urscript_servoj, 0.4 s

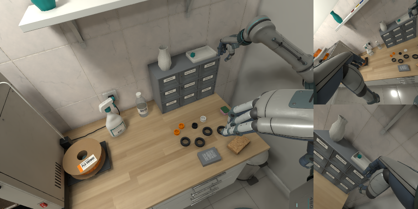R joints 157 60 56 73 -66 -106 69, 544 -496 386, 13 -11 -99, 81 -56 17, 30, tips 14 25 122, 21 70 123, 4 70 123, -13 71 119, -27 72 108. L joints 163 11 85 38 5 -153 88, 360 67 596, 0 0 -100, -97 24 0, 93, tips 15 10 122, 21 -103 119, 4 -105 123, -13 -106 119, -28 -102 98. Torso joints 664. Camera 422 270 861, 41 -55 -73, -86 -49 -12
servoj([2.7322, 1.0557, 0.9835, 1.2755, -1.1561, -1.8489, 1.2008]) # right
rq_move(173) # right
set_thumb([0.014, 0.025, 0.122]) # right
set_index([0.021, 0.070, 0.123]) # right
set_middle([0.004, 0.070, 0.123]) # right
set_ring([-0.013, 0.071, 0.119]) # right
set_little([-0.027, 0.072, 0.108]) # right
servoj([2.8517, 0.1885, 1.4777, 0.6640, 0.0856, -2.6737, 1.5429]) # left
rq_move(0) # left
set_thumb([0.015, 0.010, 0.122]) # left
set_index([0.021, -0.103, 0.119]) # left
set_middle([0.004, -0.105, 0.123]) # left
set_ring([-0.013, -0.106, 0.119]) # left
set_little([-0.028, -0.102, 0.098]) # left
set_torso([0.664])

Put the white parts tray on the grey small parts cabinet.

halt
